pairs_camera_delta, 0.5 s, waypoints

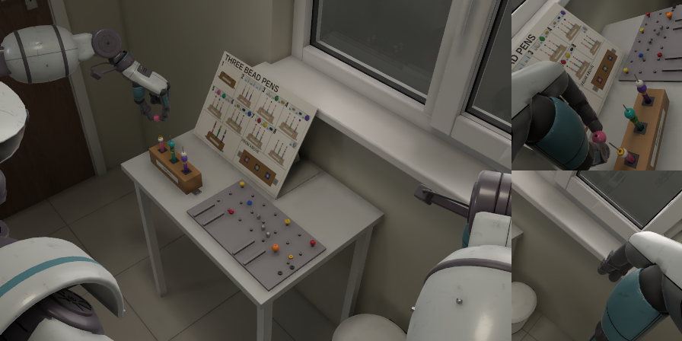R 345 142 811, -1 75 67, 64 -51 58, 119, tips 21 -14 152, 30 130 154, 6 130 155. L -295 -165 1551, 4 74 67, -99 -5 11, 5, tips 22 -40 153, 24 -75 155, 9 -55 79. Base. Camera 1823, 0 -74 -67

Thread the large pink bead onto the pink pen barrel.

R: position x=+0 y=+0 z=+0 rotation rx=+0.3 ry=+0.2 rz=-0.2 | L: position x=+0 y=+10 z=+5 rotation rx=+0.0 ry=+0.2 rz=+0.2 grip=-5 thumb thumb_x=+1 thumb_y=-7 thumb_z=-2 index index_x=+2 index_y=+8 index_z=-3 middle middle_x=+0 middle_y=+1 middle_z=+1 | base forward=+0 left=-1 turn_left=+0.1
